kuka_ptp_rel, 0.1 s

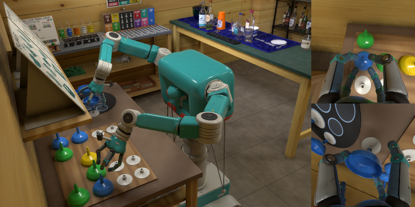R joints 111 53 -92 102 84 -85 15, 542 -206 139, 38 -26 -89, 57 82 0, 76, tips 0 -48 123, 75 0 122, 0 42 123, -76 0 122. L joints 84 68 -69 97 -118 68 15, 635 318 125, 64 7 -77, 61 -66 45, 36, tips 0 25 123, 25 0 123, 0 -24 123, -25 0 123. Torso joints 319. Base. Camera 803 1174 871, -37 -79 -49, -89 45 -5

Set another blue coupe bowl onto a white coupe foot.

R: PTP_REL {A1 -0.33, A2 3.23, A3 -0.77, A4 0.43, A5 0.16, A6 -0.96, A7 1.14}
R: GRIP(61.2)
L: PTP_REL {A1 0.04, A2 -0.03, A3 0.01, A4 -0.07, A5 0.04, A6 0.03, A7 -0.05}
L: GRIP(35.9)
